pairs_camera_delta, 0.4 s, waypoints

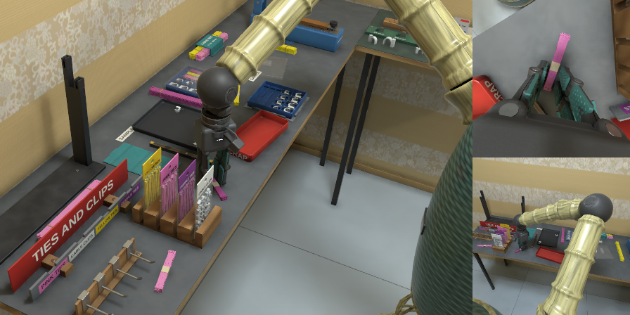R -55 39 1300, -7 80 60, -90 21 -38, 24. Base. Camera 841, 8 -79 -60

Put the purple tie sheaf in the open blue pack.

position x=+0 y=+0 z=+0 grip=-14 | base forward=+0 left=+0 turn_left=+0.0
